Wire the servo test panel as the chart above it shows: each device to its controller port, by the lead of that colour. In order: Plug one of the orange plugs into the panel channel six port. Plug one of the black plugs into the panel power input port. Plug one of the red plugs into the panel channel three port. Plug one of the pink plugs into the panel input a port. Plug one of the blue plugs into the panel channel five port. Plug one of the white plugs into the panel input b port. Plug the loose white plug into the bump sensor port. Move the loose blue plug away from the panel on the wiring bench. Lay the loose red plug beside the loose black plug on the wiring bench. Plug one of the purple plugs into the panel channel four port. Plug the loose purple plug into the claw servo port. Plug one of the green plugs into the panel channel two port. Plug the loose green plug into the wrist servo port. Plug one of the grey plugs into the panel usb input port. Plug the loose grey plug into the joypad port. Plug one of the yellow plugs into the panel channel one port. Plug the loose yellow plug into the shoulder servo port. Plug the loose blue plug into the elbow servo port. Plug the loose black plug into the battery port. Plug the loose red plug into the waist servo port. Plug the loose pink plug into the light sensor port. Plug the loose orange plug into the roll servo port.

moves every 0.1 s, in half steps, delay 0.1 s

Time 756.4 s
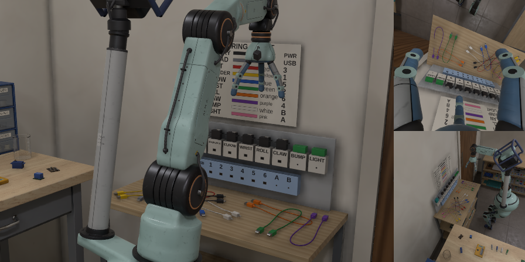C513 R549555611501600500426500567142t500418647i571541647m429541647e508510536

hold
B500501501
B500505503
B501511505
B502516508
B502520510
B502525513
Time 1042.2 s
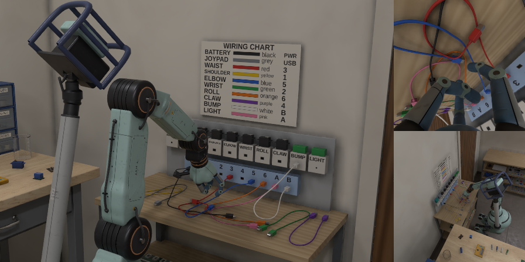C513 R513653647524589539547455576038t500528602i523513647m477513646e459554559

hold
R499516502500498500500
R499534502500496500500
R497546503500496500500
R496548502500496500500
R497540500
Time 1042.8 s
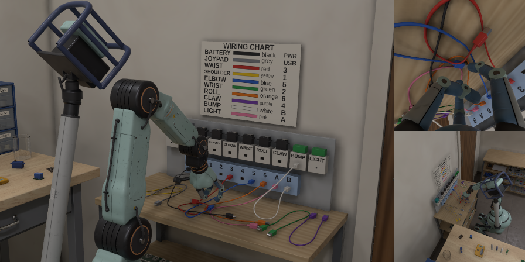C513 R513661648523589539545455577038t500528602i523513647m477513646e462555564

R500526500
R500514500
R500506500
hold
hold
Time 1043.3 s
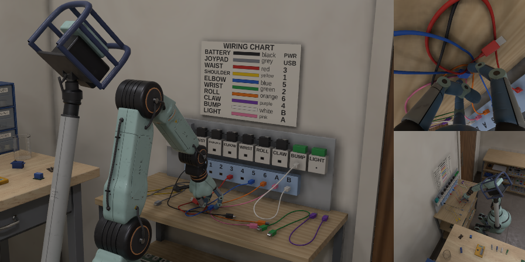C513 R512666648523589540544454577038t500528602i523514647m477513646e463555566

hold
Ri500499500
Ri494495500m506497500
Ri488492497m513493497
Ri483489492m517490492
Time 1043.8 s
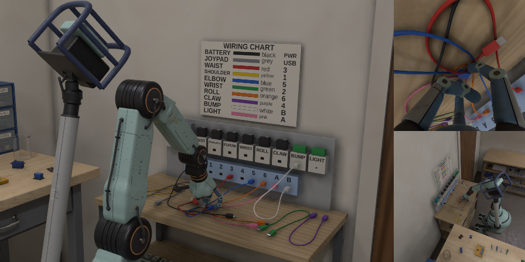C513 R512665648523589540544454577036t500528602i522514647m479512647e463555566

Ri483489492m517490491
Ri484489491m516491490
Ri484490490m517494489
Ri484491490m518498489
Rm517500490
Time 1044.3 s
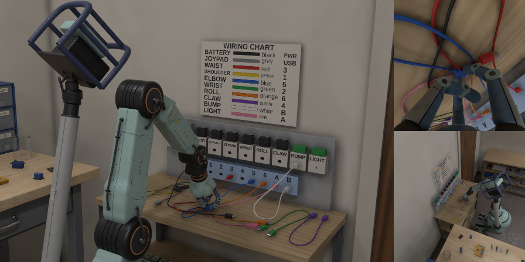C513 R513665648523589540544454577022t500528602i515507644m489500641e463555566

Ri484493491m517501492
hold
Rt500500499
hold
hold
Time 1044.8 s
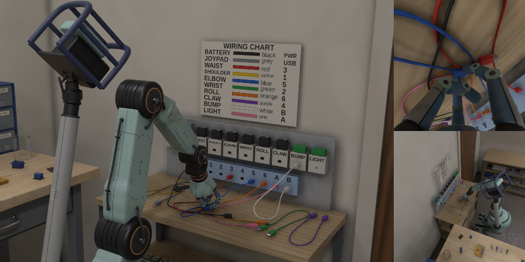C513 R513665648523589540544454577021t500528602i516507644m489500641e463555566

Rt500500499i498500498m501503499
Ri508505498m492505499
Rt500500501
Ri508504497m492504498
Ri507504501m490506501
Ri503502504m492508505
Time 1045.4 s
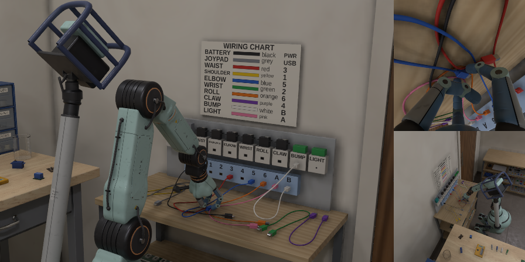C513 R512666648523589539544455577033t500528602i523511641m482505639e463555566

Ri498501504m497506505
Ri497500503
Ri498500502m501502503
Ri499500501m501501502
hold
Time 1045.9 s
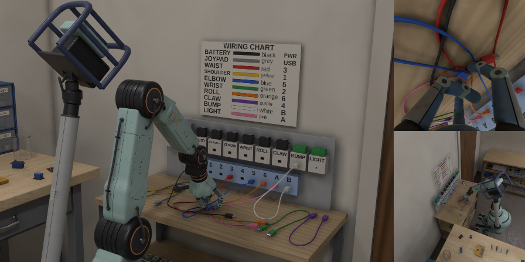C513 R512666648523589539544455577039t500528602i524513646m476513645e463555566

hold
R498500499500510500500
R496500499500518500500
R494500498500520500500
R496500499500520500500
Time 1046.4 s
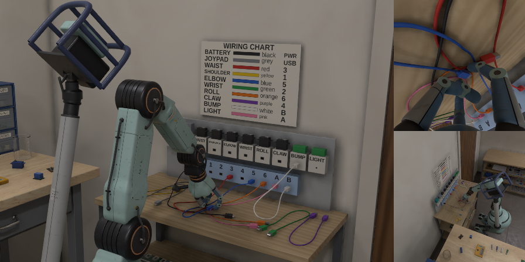C513 R512666647526589537551455573039t500528602i524513646m477513646e463555565

R497500500500512500500
R500500500
hold
hold
Ri491495500m509495501
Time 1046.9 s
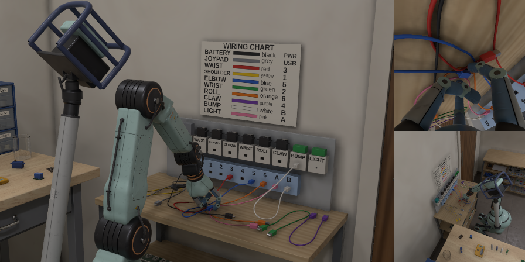C513 R512665647528589536556454569039t500528602i524513646m477513646e463555565

Ri487493496m514492495
Ri483490492m517491492
Ri483490491m517491491
Ri483491490m516492490
Ri483493489m518494489
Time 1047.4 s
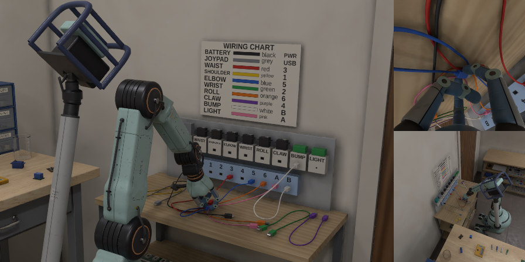C513 R512665647528589536556454569023t500528602i515506643m486504643e463555565

Ri482495490m518497490
hold
Ri483497491
Rt500500499m518499491
Rt500500498
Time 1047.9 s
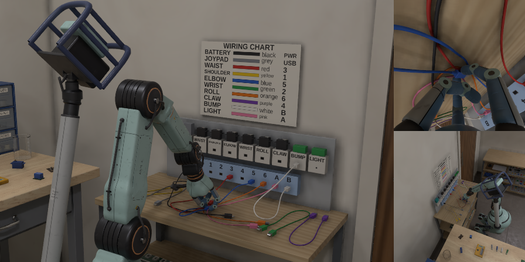C513 R512665647528589536556454569022t500528602i513504642m486502642e463555565

hold
Ri501502498m499503498
Ri508504498m492505498
Rt500500501i508504498
Rt500500502i508504498m492504498
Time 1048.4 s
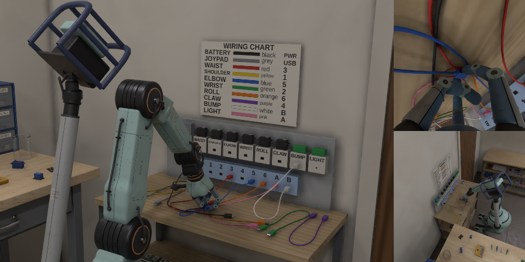C513 R512666647528589536556455569029t500528600i518507640m481505641e463555565

Ri509506502m492506502
Ri504505504m496506504
Ri499502504m501504504
Ri497500503m503502503
Ri498500503m502501503
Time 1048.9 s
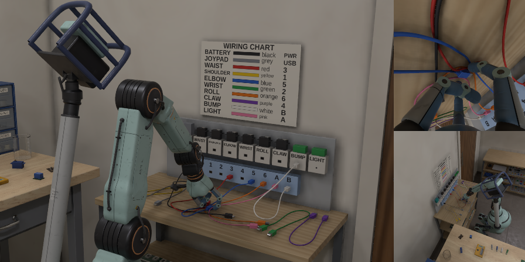C513 R512666647528589536556455569038t500528602i523513644m476512644e463555565

hold
hold
hold
hold
R500488500
R500474500
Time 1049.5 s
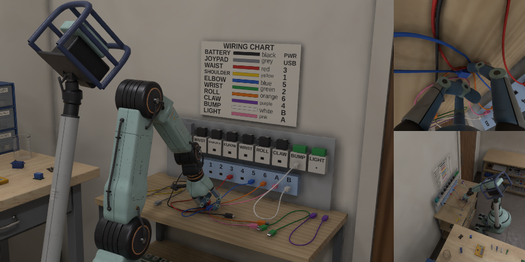C513 R512665647528589536556455569038t500528602i523513646m477513646e462555564

R499460502
R499450502
R500456500
R500470500
R502484501
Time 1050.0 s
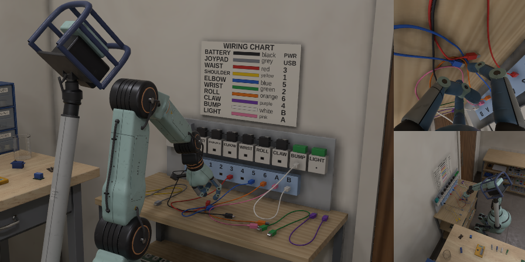C513 R511655647528589536556454569038t500528602i523513646m477513646e460554559

hold
hold
hold
hold
hold
R500516500
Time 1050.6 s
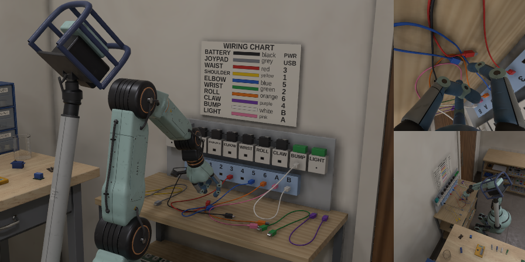C513 R512653647528589536556455569038t500528602i523513646m477513646e459554559

R498534499
R498546499
R500548500500502500500
R500538500
R500526500
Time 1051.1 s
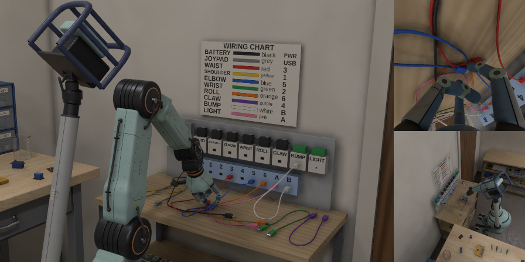C513 R511664647529589535557455569038t500528602i523513646m477513646e462555564

R500512500
R500506500
hold
hold
hold
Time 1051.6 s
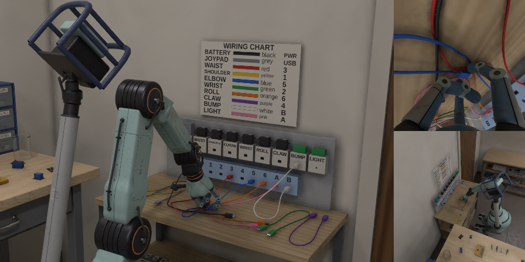C513 R511666647529589535557455569038t500528602i523513646m477513646e463555565

Ri492495501m508496501
Ri483490492m517491492
Rm517491492
Ri484490491m517491491
Ri484490490m517493490
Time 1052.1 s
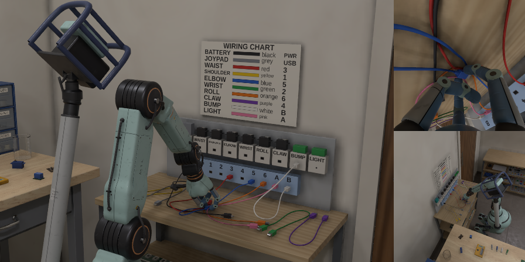C513 R511666647529589535557454569025t500528602i515508644m485505643e463555565

Ri484491490m517494490
Rm518496489
Rm519498489
Rm520500489
Rm521502489
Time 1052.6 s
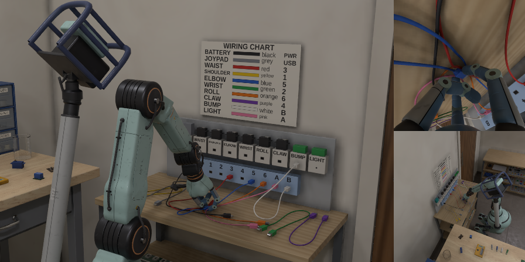C513 R512666647529589535557454569022t500528602i514507643m486499641e463555565

Rt500500499m522503489
hold
Ri500500496m510510501
Ri507505498m490520507
R500504500t500500501i507506498m489521507
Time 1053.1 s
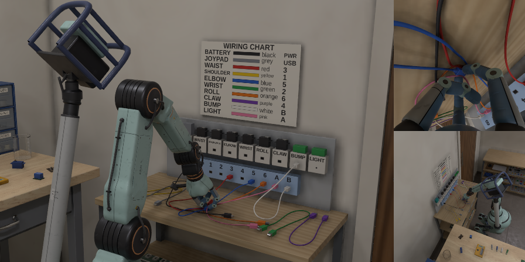C513 R511665647529589535557454569024t500528601i518508641m491509642e463555565

Ri507506497m485516506
Ri507506501m485504503
Ri503502504m494494500
Ri497499503m499491499
Ri496498503m503492499
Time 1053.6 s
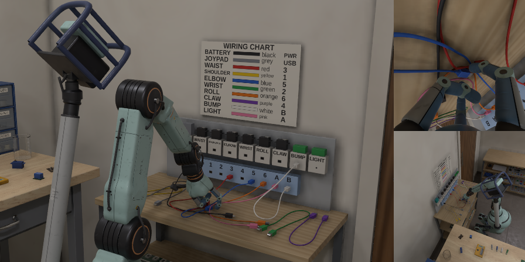C513 R511666647529589535557455569043t500528602i525514643m474518647e463555565

Ri495497503
Ri499500503
Ri499500503
Ri501501503
Ri503502503
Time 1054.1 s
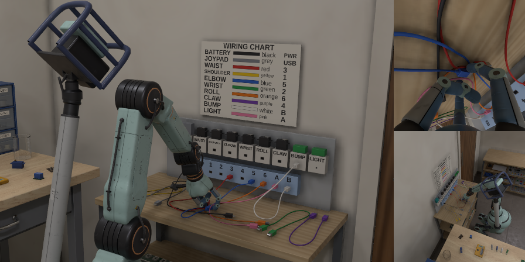C513 R511665647529589536557454569037t500528602i521512646m477513647e463555565

Ri504502503
Ri506502501
R497500497497502500500i506501499
R493496496497506500500i506500498
Ri503499497
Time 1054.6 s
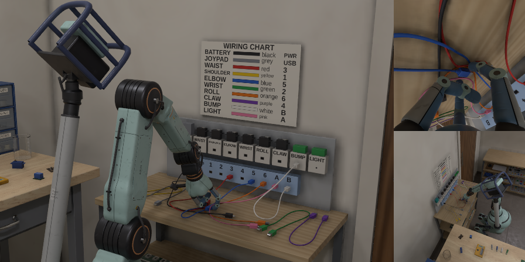C513 R511665647529589534558455568041t500528602i527514647m477513647e462555564

R498498499500502500500i498499499
R500500500i496499500
hold
Ri492497501m507496500
Ri489495499m513492496
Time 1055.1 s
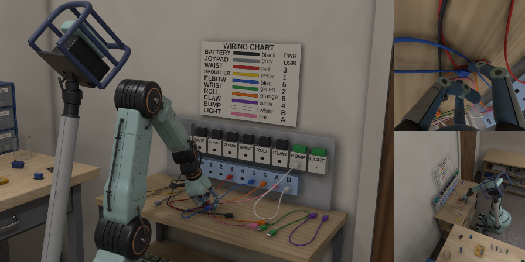C513 R510665647530589534559455567038t500528602i524513646m478513647e462555564

Ri483491492m517490492
Ri483490491m517490491
Ri484491490m516491490
Ri484492489m517493489
hold
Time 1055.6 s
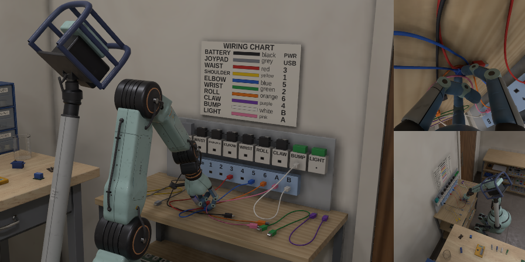C513 R510664647530589534559455567020t500528602i514504642m488503642e462555564

Ri483495490m517496490
Rt500500499i483497491
Rt500500498m517498491
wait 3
Rt500500501i497501497m502501497
Rt500500502i508505499m492505499
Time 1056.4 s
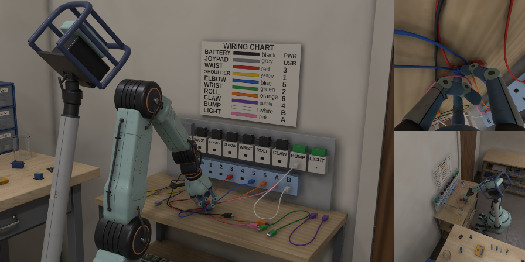C513 R510664647530589534559455567020t500528600i514504642m488502642e462555564

hold
Ri508503498m492504498
Ri511507501m489507501
Rt500500499i505505504m493507504
Rt500499498i500504504m498505504
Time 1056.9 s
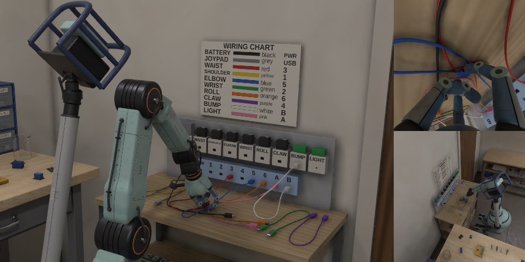C513 R510665647530589534559455567033t500528602i522508640m480507640e462555564

Ri497501503m502502503
Rt500500499i498501503m502501503
hold
Rt500500501
hold
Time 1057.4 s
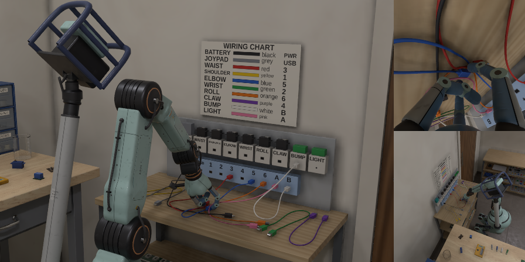C513 R510665647530589534559455567039t500528601i523513646m477513646e462555564

R500498500t500500502
R503488500497500503500
R504476498492500506500
R507464498488496511500
R508458499488492511500
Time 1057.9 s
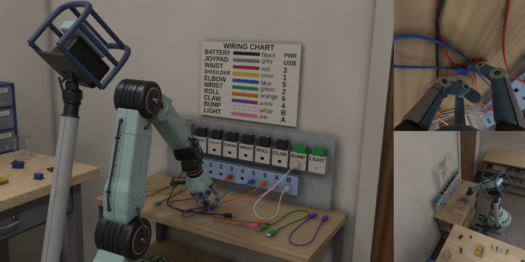C513 R511661646527592530560460569039t500528603i523514646m477514647e462555563

R507464501491482508500
R506474500493474505500
R506480500497470503500
R507480501499468502500
R506482502497468500500
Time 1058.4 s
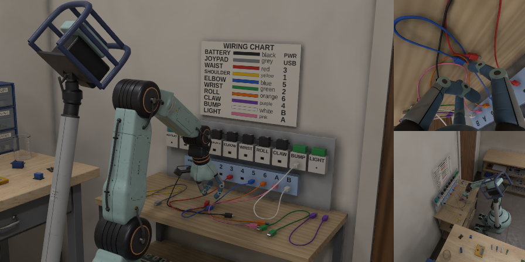C513 R512653646515595529545468583039t500528603i523514646m477514647e461555563

R506482502497470500500
R506482502497470503500
R506482502497470503500
R506486502497476500500
R504490501498484499500
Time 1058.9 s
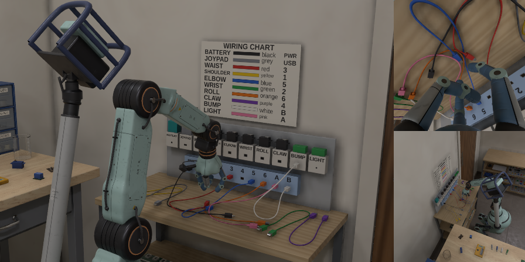C513 R514648647506595529520470593039t500528603i523514646m477514647e462555565

R502494501500490500500
R500498500
hold
hold
hold
hold
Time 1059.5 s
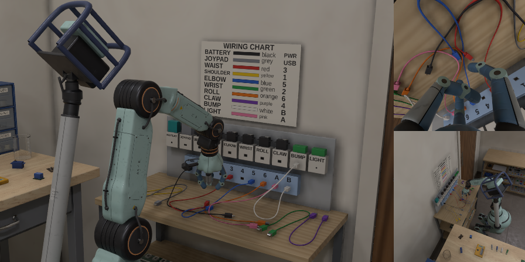C513 R514647647504596529514470594039t500528603i523514646m477514647e462555565

R497504500501506498500
R493508502504512498500
R488510505506520500500
R485514505507526498500
R485516505508528497500
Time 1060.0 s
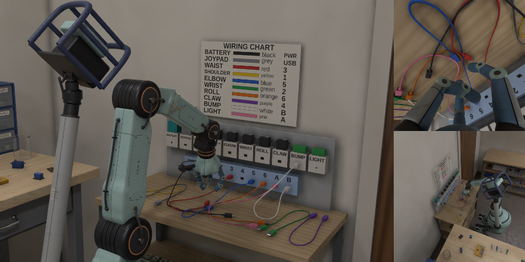C513 R512649647509595531525467591039t500528603i523514646m477514647e461555564

R483516507508526497500
R485516505508526497500
R485516505508528497500
R483516507507528495500
R485514508507526495500
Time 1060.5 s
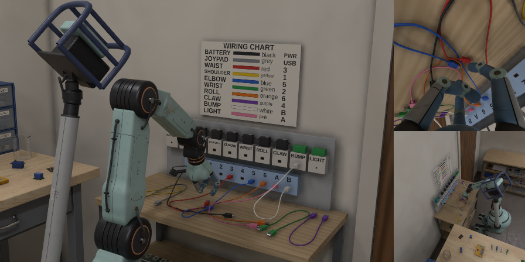C513 R508654649522591535548459578039t500528603i523514646m477514647e460554560

R489512506507522495500
R492508503505516497500
hold
hold
R500500500500502500500
